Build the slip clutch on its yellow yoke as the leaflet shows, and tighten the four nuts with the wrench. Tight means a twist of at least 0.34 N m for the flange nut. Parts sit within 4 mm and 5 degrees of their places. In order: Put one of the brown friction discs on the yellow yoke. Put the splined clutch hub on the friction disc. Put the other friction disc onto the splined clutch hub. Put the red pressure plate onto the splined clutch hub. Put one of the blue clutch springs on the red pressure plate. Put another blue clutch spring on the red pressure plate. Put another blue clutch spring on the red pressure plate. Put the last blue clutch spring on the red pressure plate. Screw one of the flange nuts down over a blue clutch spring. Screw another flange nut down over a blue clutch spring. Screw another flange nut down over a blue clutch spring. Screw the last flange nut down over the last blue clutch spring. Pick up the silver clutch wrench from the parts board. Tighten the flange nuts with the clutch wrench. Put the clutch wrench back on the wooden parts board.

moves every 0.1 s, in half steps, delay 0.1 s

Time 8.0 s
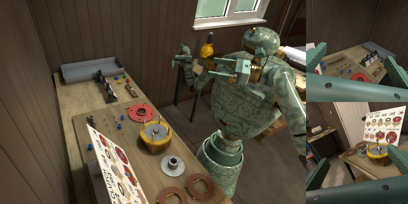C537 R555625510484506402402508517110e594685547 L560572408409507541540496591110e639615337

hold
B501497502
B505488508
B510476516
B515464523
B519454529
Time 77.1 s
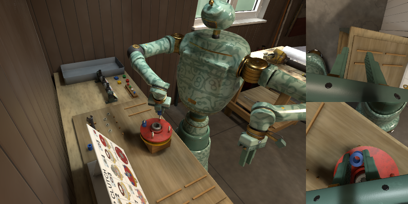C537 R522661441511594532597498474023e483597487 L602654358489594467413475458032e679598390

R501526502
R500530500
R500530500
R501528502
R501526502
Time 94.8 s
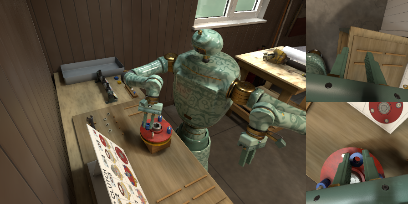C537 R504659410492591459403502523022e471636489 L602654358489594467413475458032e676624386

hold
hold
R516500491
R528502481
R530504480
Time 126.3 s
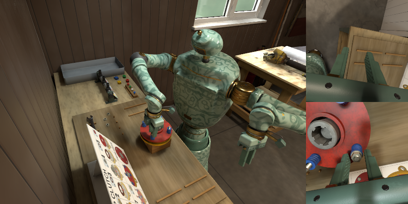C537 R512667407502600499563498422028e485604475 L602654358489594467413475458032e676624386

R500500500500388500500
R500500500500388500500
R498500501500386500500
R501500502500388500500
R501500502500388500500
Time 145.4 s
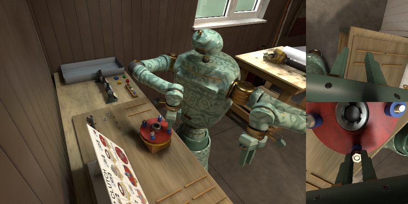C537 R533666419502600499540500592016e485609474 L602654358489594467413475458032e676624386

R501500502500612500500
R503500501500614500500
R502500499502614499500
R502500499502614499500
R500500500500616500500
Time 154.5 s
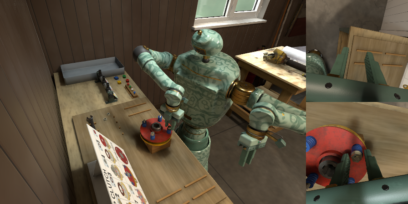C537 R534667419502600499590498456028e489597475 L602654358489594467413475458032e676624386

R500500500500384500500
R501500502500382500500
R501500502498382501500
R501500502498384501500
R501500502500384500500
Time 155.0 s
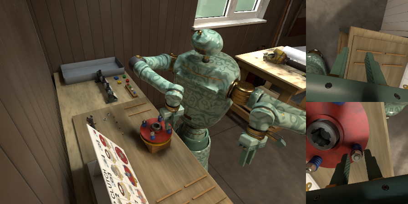C537 R533666419502600499580499559028e485610474 L602654358489594467413475458032e676624386

R501500502500384500500e494552494
R500500500500382500500
R500500500500384500500
R501500502500384500500e503550494
R501498502498382501500
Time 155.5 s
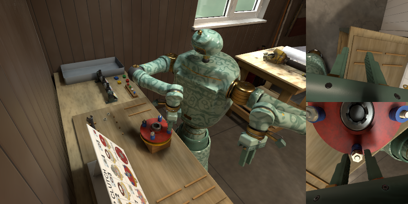C537 R533666419502600500486500599028e484624472 L602654358489594467413475458032e676624386

R501498502498382501500
R500500500500382500500e511548491
R500500500500384500500
R500500500498382501500e505520497
R499500503498382501500e500502500
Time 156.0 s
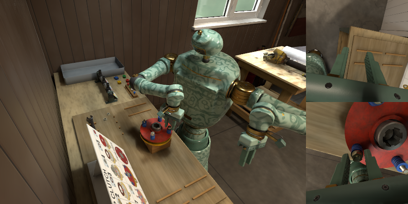C537 R533666418502600500406502533028e486634471 L602654358489594467413476458032e676624386

R499500503500382500500e498496501
R498500501500410500500
R500498500500456500500
R501498502500488500479
hold
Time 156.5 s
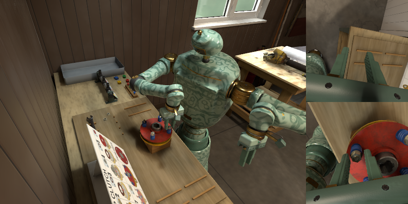C537 R533666419502600500409501459028e486635471 L602654358489594467413475458032e676624386

hold
R500500500
R500500500500528500500
R500500500500574500500
R500500500500604500500
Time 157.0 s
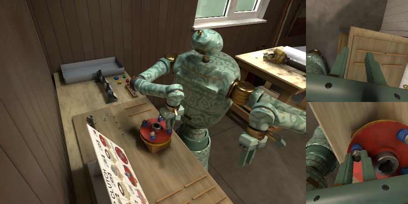C537 R533666419502600500404502473016e485632471 L602654358489594467413475458032e676624386

R500500500501616502500
R500500500501618502500
R500500500501618502500
R500500500501618502500
R500500500500616500500e501456506
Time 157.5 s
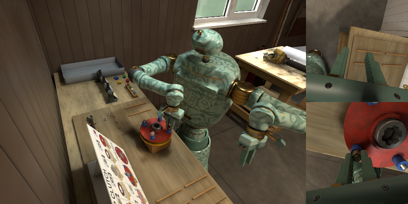C537 R533666419502600500431501573016e484617473 L602654358489594467413475458032e676624386

R500500500500616500500
R500500500500616500500
R500500500500618500500
R501500502502618499500
R501500502502618499500
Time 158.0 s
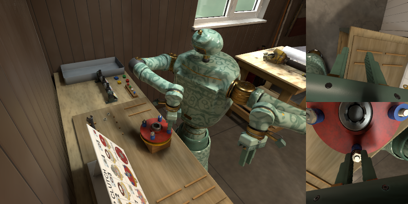C537 R533667419502600499532500595016e486605475 L602654358489594467413475458032e676623386

R501500502503616501500
R501500502503616501500
R501500502500618500500
R501500502500618500500
R501500502500616500500
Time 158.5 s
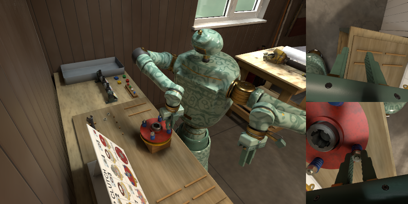C537 R533667418502600499599498515016e492592476 L602654358489594467413475458032e676623386

R501500502502616499500
R501500502502616499500e529466502
R500500500500618500500e518482499
R502500499500618500500e506496499
R502500499500616500500e503500498
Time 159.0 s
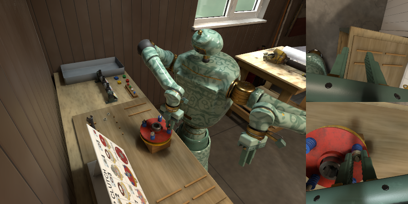C537 R533667418502600499559498419016e497585476 L602654358489594467413475458032e676624386

R502500499500618500500
R502500499500592500500
R502500499500546500500
hold
hold
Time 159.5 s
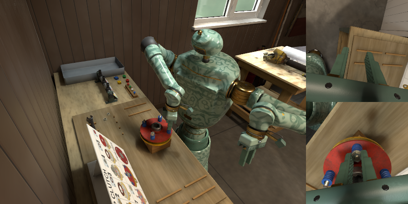C537 R534667418501600499488499401016e501581477 L602654358489594467413475458032e676624386

hold
R502500499500498500512
hold
hold
hold
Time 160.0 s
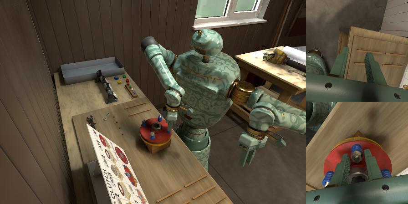C537 R534667418501600499489499401028e501581476 L602654358489594467413475458032e676624386

R499498503500474500500
R499498503500428500500
R501500502500394500500
R500500500500382500500
R500500500500382500500
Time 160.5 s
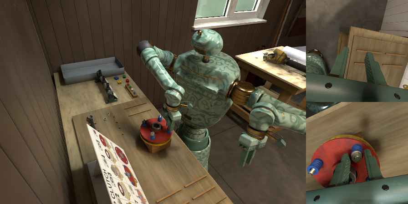C537 R534667418502600499554498416028e494589476 L602654358489594467413475458032e676624386

R500500500500384500500
R501500502500384500500
R501498502500382500500
R501498502500382500500
R500500500500384500500
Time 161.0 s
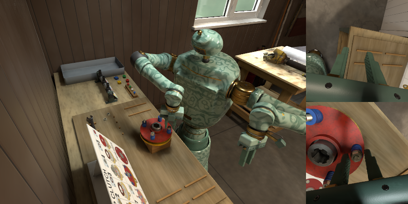C537 R534667419503600500600498509028e487603475 L602654358489594467413475458032e676624386

R500500500500384500500
R501500502500384500500
R501500502498382501500
R501500502498382501500
R501500502500384500500
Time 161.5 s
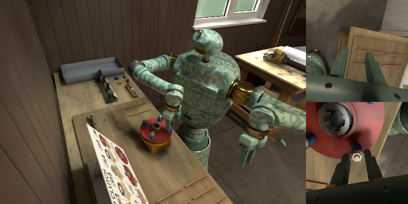C537 R533667419502600500538499592028e484615473 L602654358489594467413475458032e676624386

R500500500500384500500e500552493
R500500500500382500500
R501500502500382500500
R501500502498384501500e508550493
R501500502498384501500
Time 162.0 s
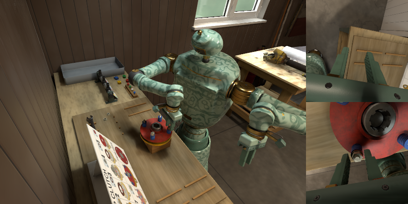C537 R533666419502600500436501576028e485629471 L602654358489594467413475458032e676624386

R500500500500384500500
R500500500500382500500e507522496
R498500501500382500500e500504500
R499498503500384500500e498500501
R499498503500408500500e498498501
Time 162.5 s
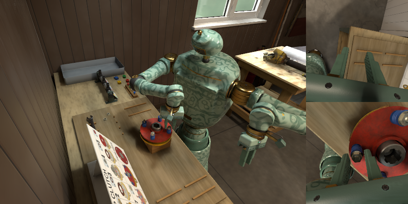C537 R533667419502600500402502478028e486634471 L602654358489594467413475458032e676624386

R501500502500456500500
R500500500500488500479
hold
hold
hold
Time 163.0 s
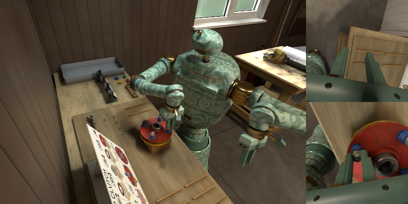C537 R533667419502600500409502459016e486634471 L602654358489594467413475458032e676624386

R500500500498526501500
R500500500498570501500
R500500500500600500500
R500500500500610500500
R500500500501612502500
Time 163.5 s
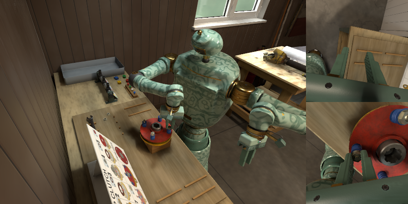C537 R533667419502600499403502522016e484626472 L602654358489594467413475458032e676624386

R500500500501612502500e497456506
R500500500500612500500
R500500500500610500500
R500500500500612500500
R500500500500612500500
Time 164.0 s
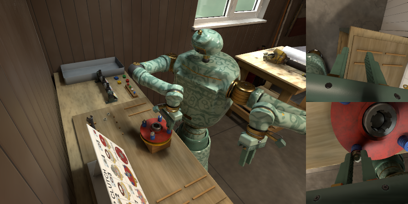C537 R533667419502600500470501595016e484614473 L602654358489594467413475458032e676624386

R500500500502612499500
R500500500502612499500
R500500500501610502500
R500500500501610502500
R501500502502610499500
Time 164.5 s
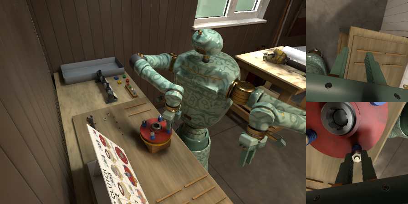C537 R533667419502600499566499575016e487601475 L602654358489594467413475458032e676624386

R501500502502612499500
R501500502500610500500
R501498502500612500500
R501498502502612499500
R500498500502612499500
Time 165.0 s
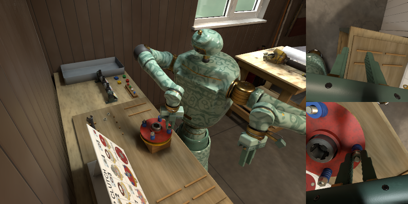C537 R533667418502600499598497481016e494589476 L602654358489594467413476458032e676624386

R500498500500612500500e528468500
R500500500501612502500e514484501
R500500500501612502500e506496499
R502500499500612500500e503500498
R502500499500586500500
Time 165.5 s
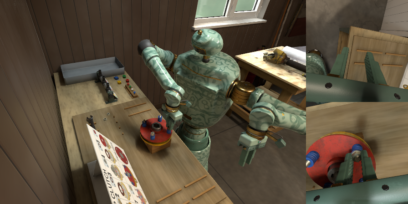C537 R533667418502600499533498406016e497585476 L602654358489594467413475458032e676624386

R502500499500542500500
R502500499500512500500
hold
hold
R500500500500500500512
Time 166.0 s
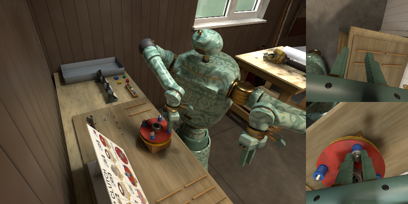C537 R534667418501600499514499401016e499584476 L602654358489594467413475458032e676624386

hold
hold
hold
R499488503500498500500
R498468504500496500500
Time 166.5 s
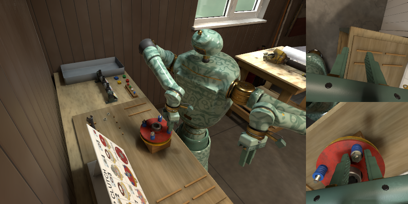C537 R533667418501600499515499401028e499583476 L602654358489594467413475458032e676624386

R479464512500482500500
R446476526500456500500
R415490540500434500508
R399498549500422500500
R395500551500418500500
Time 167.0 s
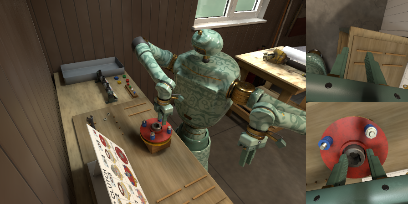C537 R517661426502600498556498417036e484587489 L602654358489594467413475458032e676624386

R395500551500416500500
R394502552501416502500
R392506553501416502500
R394514552501416502500
R397526550501418502500
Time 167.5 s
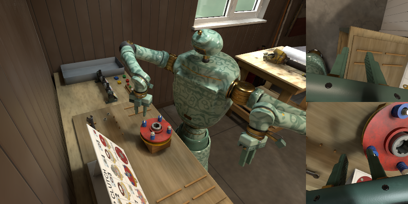C537 R488662439502600498598498480036e466601509 L602654358489594467413475458032e676624386

R402538547501422502500
R404550546501424502500
R407556547501428502500
R407560547500428500500
R409558543500428500500
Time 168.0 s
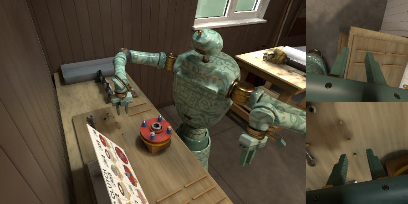C537 R462675451502600498588499548036e460619524 L602654358489594467413475458032e676624386

R411560542501428502500
R414558543499430503500
R419554540498434501500
R431544533498446501500
R450532522499460503500
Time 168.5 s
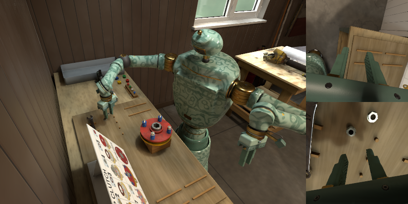C537 R439690461502600498545501589036e460631531 L602654358489594467413475458032e676624386

R472518511501476502500
R489506504
hold
R500498500498500501500
hold
